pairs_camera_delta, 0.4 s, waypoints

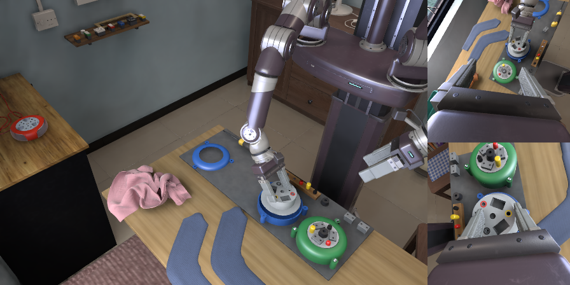R 215 162 1132, 43 89 18, -74 46 -50, 64. L 389 62 877, -67 48 56, 46 -32 83, 94. Base. Camera 976, 0 -75 -67

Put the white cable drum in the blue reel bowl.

R: position x=+1 y=+2 z=-3 rotation rx=+0.1 ry=-0.1 rz=+0.0 grip=-9 | L: position x=+0 y=+0 z=+0 | base forward=+0 left=+0 turn_left=+0.0
